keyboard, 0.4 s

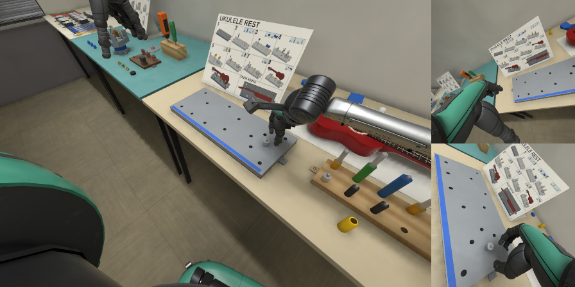R 158 383 357, 2 100 -2, 11 2 99, 34, tips 15 22 124, 24 70 125, 6 71 125, -10 42 59, -22 40 54. L -219 140 446, 1 100 0, -41 0 -91, 96, tips 15 12 123, 21 -106 124, 4 -106 125, -13 -107 122, -28 -104 102. Base. Head 25 42. Camera 464, -4 75 66, 100 5 0

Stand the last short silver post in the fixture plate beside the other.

R> d59 r10 s58 j1 z4 ring 0 -1 2 little 0 -1 2
